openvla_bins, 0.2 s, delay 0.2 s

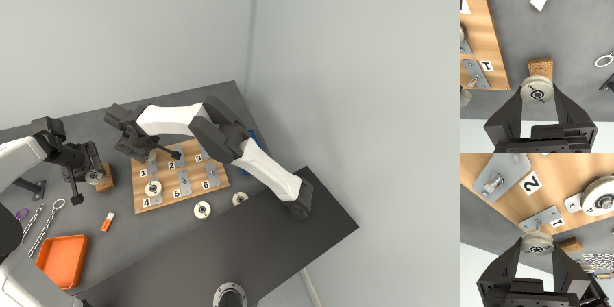R -310 5 752, -44 29 85, -37 80 -47, 59. L -472 80 695, -11 25 96, -89 40 -21, 59. Camera 1490, 0 -51 -86

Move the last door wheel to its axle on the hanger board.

151 133 125 128 130 130 192 154 114 137 128 137 145 192
